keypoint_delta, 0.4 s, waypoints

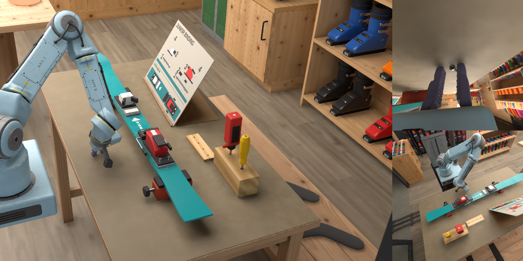R -300 1054 1449, -29 89 36, -76 1 -64, 21. Base. Camera 1069, 3 55 84, 100 -5 0

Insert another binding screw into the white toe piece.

R502500502501500500501500500 B500500500
